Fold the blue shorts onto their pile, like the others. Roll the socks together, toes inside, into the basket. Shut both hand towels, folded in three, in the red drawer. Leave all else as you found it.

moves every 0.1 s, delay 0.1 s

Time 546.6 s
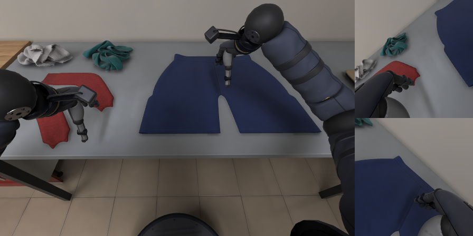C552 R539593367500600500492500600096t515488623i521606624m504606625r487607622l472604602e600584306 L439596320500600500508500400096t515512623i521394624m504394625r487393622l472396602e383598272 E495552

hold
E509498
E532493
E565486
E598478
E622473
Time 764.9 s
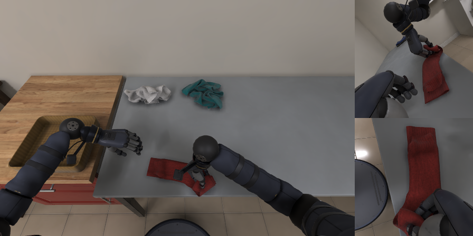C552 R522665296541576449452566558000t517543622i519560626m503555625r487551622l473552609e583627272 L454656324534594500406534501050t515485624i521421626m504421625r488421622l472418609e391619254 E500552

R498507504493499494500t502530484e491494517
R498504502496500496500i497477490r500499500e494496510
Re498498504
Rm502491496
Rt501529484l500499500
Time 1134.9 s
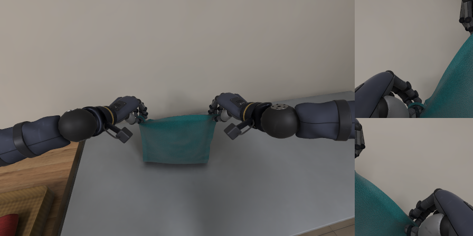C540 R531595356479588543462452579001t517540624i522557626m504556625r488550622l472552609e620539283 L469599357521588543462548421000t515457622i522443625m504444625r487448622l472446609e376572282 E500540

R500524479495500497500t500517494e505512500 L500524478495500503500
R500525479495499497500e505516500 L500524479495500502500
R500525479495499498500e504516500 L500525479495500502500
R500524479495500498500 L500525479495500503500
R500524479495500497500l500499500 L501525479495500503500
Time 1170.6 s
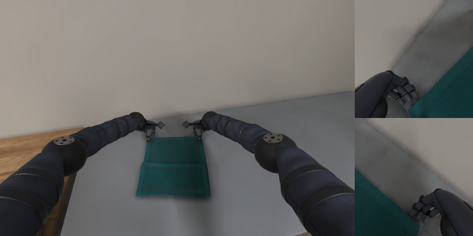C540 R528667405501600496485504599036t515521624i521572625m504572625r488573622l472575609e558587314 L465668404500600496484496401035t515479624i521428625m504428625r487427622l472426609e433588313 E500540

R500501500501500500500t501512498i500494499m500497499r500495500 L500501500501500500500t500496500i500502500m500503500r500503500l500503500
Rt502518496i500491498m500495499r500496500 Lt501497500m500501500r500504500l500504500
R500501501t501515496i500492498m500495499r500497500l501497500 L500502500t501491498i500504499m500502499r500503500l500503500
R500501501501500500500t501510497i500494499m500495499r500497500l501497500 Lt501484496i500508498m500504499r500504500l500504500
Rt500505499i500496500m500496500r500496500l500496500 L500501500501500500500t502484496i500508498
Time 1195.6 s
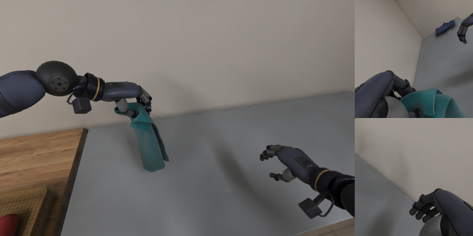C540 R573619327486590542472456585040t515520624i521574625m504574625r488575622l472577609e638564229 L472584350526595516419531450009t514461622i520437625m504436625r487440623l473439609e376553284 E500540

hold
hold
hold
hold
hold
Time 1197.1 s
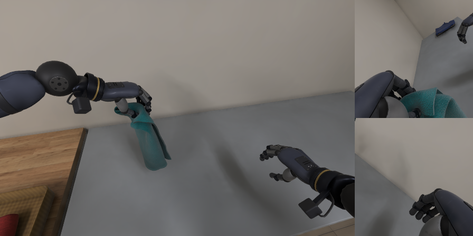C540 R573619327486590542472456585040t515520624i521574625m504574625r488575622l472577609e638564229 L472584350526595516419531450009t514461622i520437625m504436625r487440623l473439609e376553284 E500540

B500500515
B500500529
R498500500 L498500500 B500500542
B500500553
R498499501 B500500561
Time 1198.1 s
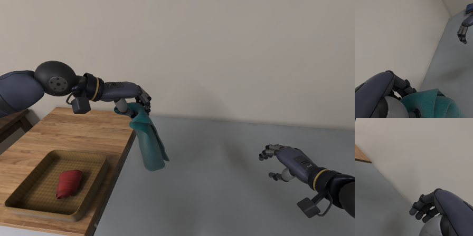C540 R572619328486590542472456585040t515520624i521574625m504574625r488575622l472577609e638564230 L472584350526595516420531449009t513461622i521438625m504436625r487440623l472440609e376553283 E500540

Li499511496r500502499 B500500562
B500500554
R501500499 B500500544
L501500500 B500500532
R501500499 B500500519
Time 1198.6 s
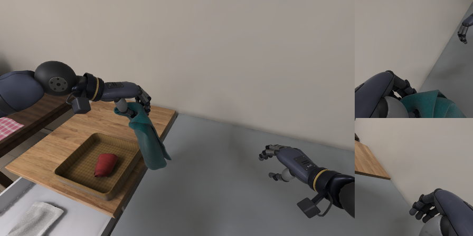C540 R572619328487590542472456585040t515520624i521574625m504574625r488575622l472577609e639564230 L472584350526595516420531449009t512461622i521438625m504436625r487440622l472440609e377553284 E500540

R502500499 L502500500
hold
hold
hold
L500499500
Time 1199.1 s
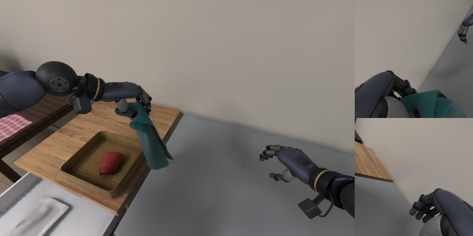C540 R573619327486590542472456585040t515520624i521574625m504574625r488575622l472577609e638564230 L472584350526595516419531449009t512461622i521438625m504436625r487440622l472440609e376553284 E500540

hold
hold
hold
E504501
E521505
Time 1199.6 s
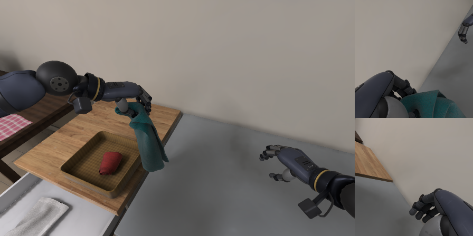C540 R573619327487590542473456585040t515520624i521574625m504574625r488575622l472577609e638564229 L473584350526595516419531450009t512461622i521438625m504436625r487440622l472440609e377553284 E500540

E550510
E583516
E613522
E633526
E641527
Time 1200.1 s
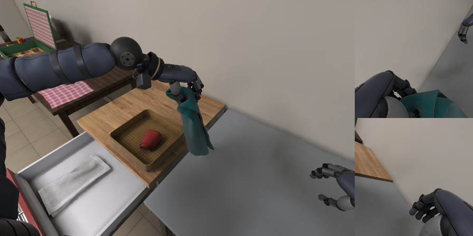C545 R608617286506590544513456589040t515520624i521574625m504574625r488575622l472577609e623562169 L528582350531595503405531490009t512461622i521438625m504436625r487440622l472440609e413552333 E526545

E635526
E617523
E588517
E553510
hold
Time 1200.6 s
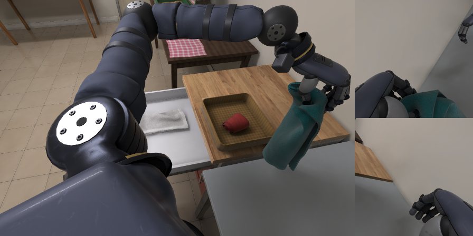C552 R620615217530590533560456566040t515520624i521574625m504574625r488575622l472577609e568560111 L590580315527595485416531545009t512461622i521438625m504436625r487440622l472440609e484550365 E560552

hold
hold
hold
hold
hold
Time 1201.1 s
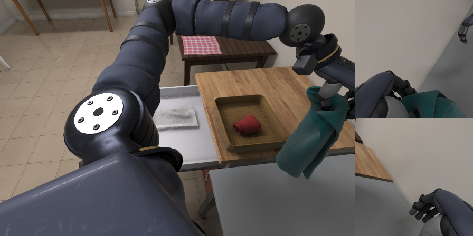C552 R619615213531590532562456564040t515520624i521574625m504574625r488575622l472577609e564560109 L592580312527595484417531547009t512461622i521438625m504436625r487440622l472440609e489549366 E562552

hold
hold
hold
L499500498
L499500497500501500500e502504500
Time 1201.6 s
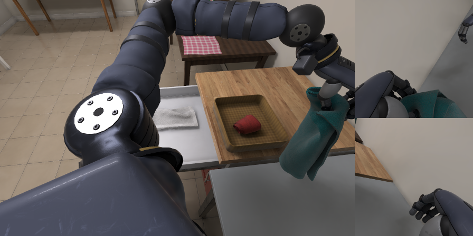C552 R619615213531590532562456564040t515520624i521574625m504574625r488575622l472577609e564560109 L592580312527595484417531547009t512461622i521438625m504436625r487440622l472440609e489549366 E562552

L499499496e503507500
L498499495e502506500
L497499494500501500500e502507500
L497499494e503510500
L496499494500501500500e503512500
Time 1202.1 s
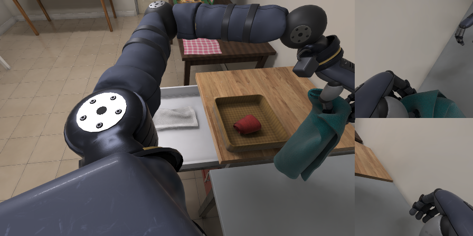C552 R619615213531590532562456564040t515520624i521574625m504574625r488575622l472577609e564560109 L591580309526595484418530549009t512461622i521438625m504436625r487440622l472440609e490554366 E562552

L495498494500501501500e503513501
L494498495500501501500e503516499
L494498497e502518499
L493498498e500518499
L492498500501499500500e499519499
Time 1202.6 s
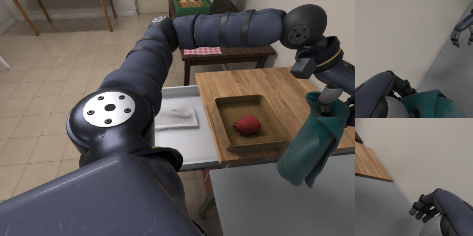C552 R619615213531590532562456564040t515520624i521574625m504574625r488575622l472577609e564560109 L588579307525596484419530550009t512461622i521438625m504436625r487440622l472440609e491563366 E562552

L490498503501499501500e499521498
L489499506500498501500e498522497
L488499509500497501500e493522498
L485500513501495501500e491522497
L482501518501494501500e485523497
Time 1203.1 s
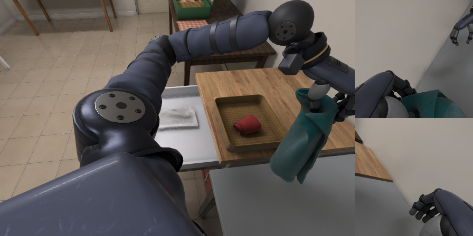C552 R619615213531590532562456564040t515520624i521574625m504574625r488575622l472577609e563560109 L581579311524596486416528546009t512462622i521438625m504436625r487440622l472440609e488575364 E562552

L479503523501492501500e479521497
L476505527500490501500e474517496
L474507530500489502500e466512497
L473507529501490502500i500510497e463506497
L474507526501490501500e462501496
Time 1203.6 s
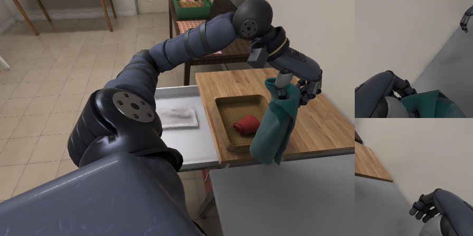C552 R619615213531590532562456564040t515520624i521574625m504574625r488575622l472577609e564560109 L568582326524597492408525531009t512462622i521439625m504436625r487440622l472440609e472583362 E562552

L475507523500490501500e459493496
L477506520500492501500i499510497
L481504516501494501500l500501500
L485503513501495501500t505484495r501503499e474485496
L488503510500495501500
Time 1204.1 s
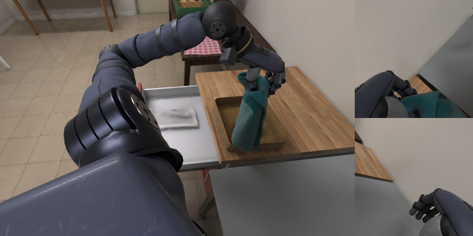C552 R619615213531590532562456564040t515520624i521574625m504574625r488575622l472577609e564560109 L557585336524597496405524518009t512462622i521439625m504436625r487440622l472440609e452576360 E562552

L490503508500496501500i500510496m500506498
L490502508500496500500t505484494i500511496e487500495
L488502509500496500500m501507498l500501500e488507493
L486502509500496501500e489512492
L485502511500495501500e488512491
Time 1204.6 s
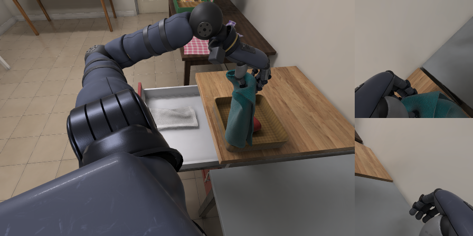C552 R619615213531590532562456564040t515520624i521574625m504574625r488575622l472577609e564560109 L550586341523597497403523510009t512462623i522439625m504436625r488440622l472441609e444578357 E562552

L483502511500495501500e486512490
L482502511501495501500r500503499e485510490
L482502511501494501500e485509489
L481501511500494501500e484508488
L481500510500495501500e485506489
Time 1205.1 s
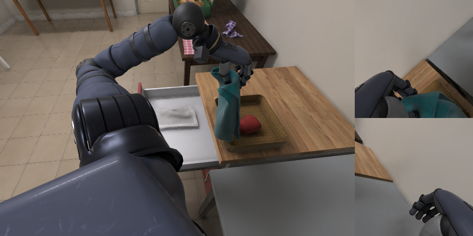C552 R619615213531590532562456564040t515520624i521574625m504574625r488575622l472577609e564560109 L540587348522597500403522500009t511462623i522439625m505436626r487440622l472442609e436584350 E562552

L482500509500495501500e484505489
L483500509500495501500e484502489
L484500508500496501500t506483494e486500490
L485499507500496501500e488500491
L487498506500496501500e488500492
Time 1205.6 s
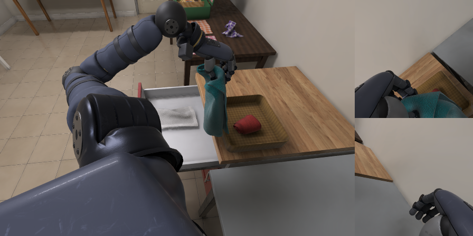C552 R619615213531590532562456564040t515520624i521574625m504574625r488575622l472577609e564560109 L531587353521598502403521492009t511462623i522439625m505436626r487440622l472442609e429585345 E562552

L489498505500497500500e490498493
L491498504500498500500e491498494
L492498503500498501500r500504499e492499495
L493499502e495498496
L496500502500499500500e496499497
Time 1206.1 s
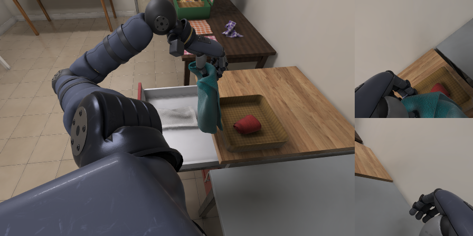C552 R619615213531590532563456564040t515520624i521574625m504574625r488575622l472577609e564560109 L526587355520598503403520488009t511462623i522439625m505436626r487441622l472442609e425584341 E562552

L498499501e497500498
hold
hold
L500500500
hold
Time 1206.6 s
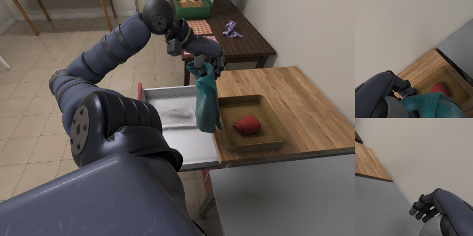C552 R619615213531590532562456564040t515520624i521574625m504574625r488575622l472577609e564560109 L525586355521598503403521487009t511462623i522439625m505436626r487441622l472442609e424584341 E562552

hold
hold
hold
hold
hold
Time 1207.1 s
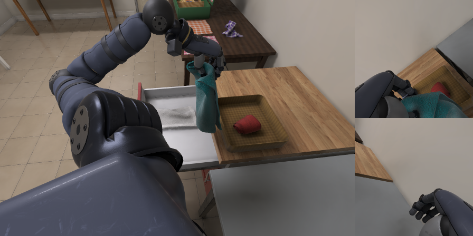C552 R619615213531590532562456564040t515520624i521574625m504574625r488575622l472577609e564560109 L525586355521598503403521487009t511462623i522439625m505436626r487441622l472442609e424584341 E562552

hold
hold
hold
hold
L498504500
L495509500
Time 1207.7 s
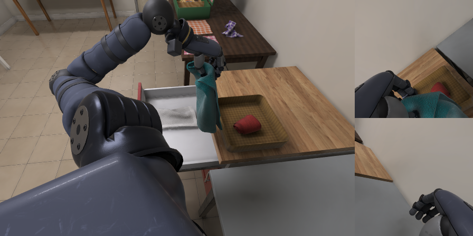C552 R619615213531590532562456564040t515520624i521574625m504574625r488575622l472577609e564560109 L525587355521598503403521487009t511462623i522439625m505436626r487441622l472442609e424584340 E562552

L493513500
L492517500
L491520500
L492522500
L495523500
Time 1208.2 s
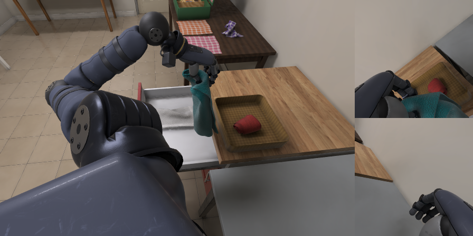C552 R619615213531590532562456564040t515520624i521574625m504574625r488575622l472577609e564560109 L521596355521598503403521487009t511462623i522439625m505436626r487441622l472442609e420591332 E562552

L497524500500500501500
L499524500e494503490
L499524500500500501500e494501491
L499524499500500501500
L500524500500500501500
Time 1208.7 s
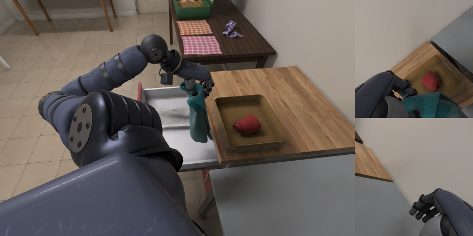C552 R619615213531590532562456564040t515520624i521574625m504574625r488575622l472577609e564560109 L520609355519598503403519488009t511462623i522439625m505436626r487441622l472442609e417593326 E562552

L500524500500500501500
L500524500500501501500
L501523500500501501500
L503522500
L508522501
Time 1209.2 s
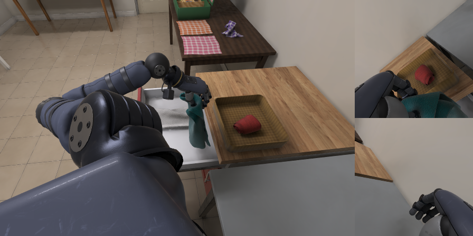C552 R619615213531590532562456564040t515520624i521574625m504574625r488575622l472577609e564560109 L520621355517598502402518489009t511462623i522439625m505436626r487441622l472442609e416595324 E562552

L512521501500501500500
L514520502
L515520502
L516519502
L516519501
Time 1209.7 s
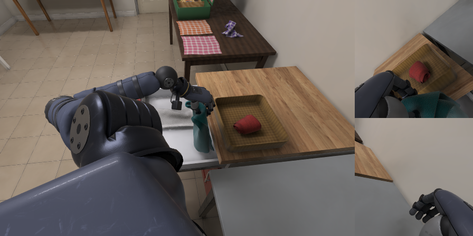C552 R619615213531590532562456564040t515520624i521574625m504574625r488575622l472577609e564560109 L527635356517599502402517490009t511462623i522439625m505437626r487441622l472442609e421597329 E562552

L511519500e507502507
L504519500500500499500
L494520500500500498500
L487521499500500497500
L484520498
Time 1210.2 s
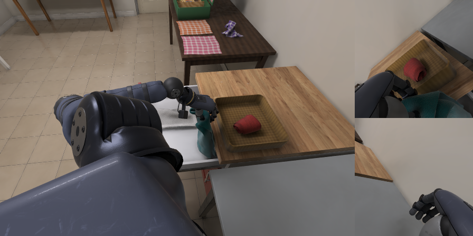C552 R619615213531590532562456564040t515520624i521574625m504574625r488575622l472577609e563560109 L529646356519598501402519490009t511462623i522439625m505437626r487441622l472442609e421599327 E562552

L484519498501499498500
L484519498
L484518498
L484517499500500499500
L483518499
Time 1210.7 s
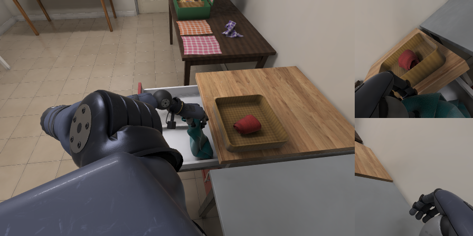C552 R619615213531590532562456564040t515520624i521574625m504574625r488575622l472577609e564560109 L521656355521598503403522490009t511462623i522439625m505436626r487441622l472442609e416599320 E562552

L482517498500499499500
L482516498
L482514498500499499500m500507497
L484512498
L487510498
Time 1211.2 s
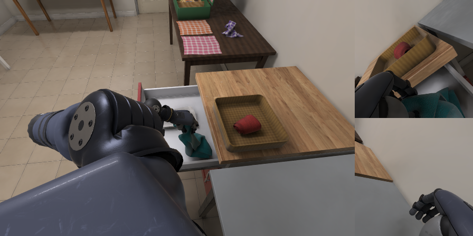C552 R619615213531590532562456564040t515520624i521574625m504574625r488575622l472577609e564560109 L511665354523597503403524489009t511462623i522439625m505436626r487441622l472442609e412599312 E562552

L490507499
L494504500
hold
hold
hold
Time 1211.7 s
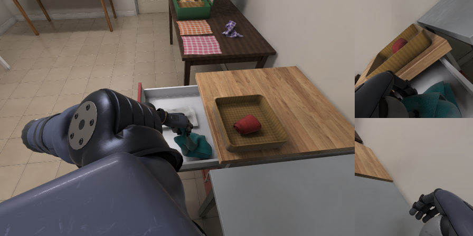C552 R619615213531590532562456564040t515520624i521574625m504574625r488575622l472577609e564560109 L508668354523597503403524489009t511462623i522439625m505436626r487441622l472442609e412600310 E562552

hold
L497501499
L493503499
L489505499
L486506499
L484508499500500501500
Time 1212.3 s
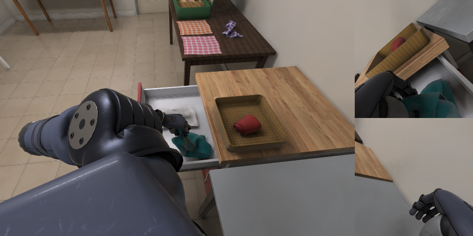C552 R619615213531590532562456564040t515520624i521574625m504574625r488575622l472577609e564560109 L503670353523597503403523489009t511462623i522439625m505436626r487441622l472442609e411600307 E562552

L484509499
L484510498499500501500
L484511498499499502500
L484511499
L484511499500500502500
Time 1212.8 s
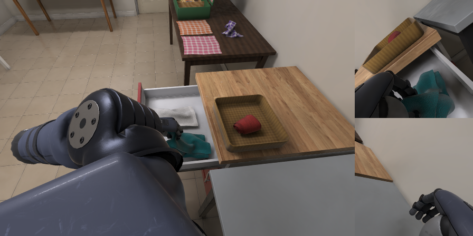C552 R619615213531590532562456564040t515520624i521574625m504574625r488575622l472577609e564560109 L494676353521598502403521488009t511462623i522439625m505437626r487441622l472442609e409600301 E562552

L485511499500500502500
L485512499500499503500
L486512499500499504500
L486513499500500504500
L486514499499500503500
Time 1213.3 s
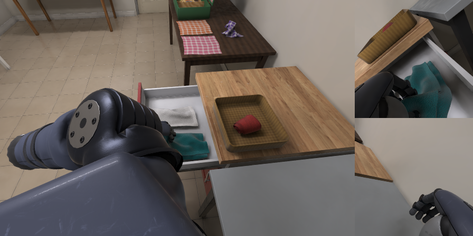C552 R619615213531590532562456564040t515520624i521574625m504574625r488575622l472577609e564560109 L486682352515599502402515488009t511462623i522440625m505437625r487441622l472442609e409601299 E562552

L487514499499499503500i498511497
L489514499500499504500
L490515499500499504500
L491516499499499503500t506481493m500507498l500501500
L492517499499500504500i500511496e503503504
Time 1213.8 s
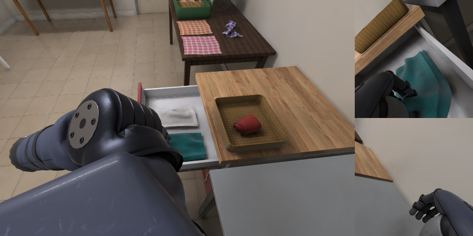C552 R619615213531590532562456564040t515520624i521574625m504574625r488575622l472577609e564560109 L479691352509600501401509486009t511463623i521441625m505437625r487442622l472442609e410603298 E562552

L494516499500500504500m500507498e503502506
L495515500500500503500
L496512500500500502500r500503499
L498509499500500502500
L499505500
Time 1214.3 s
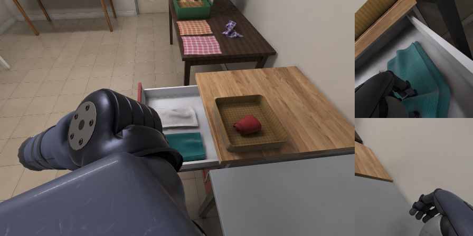C552 R619615213531590532562456564040t515520624i521574625m504574625r488575622l472577609e564560109 L477698351504600501401504487009t511463624i522441625m505438625r487442622l472443609e412605300 E562552

hold
hold
L499500500
L498500500t505484494i499508497m500506498r501502500l500499500
L497500500t504497498i499500499m500500499r501496500l500493500
L497500500500500501500t504504500i499497500m499499499r501495499l500493500
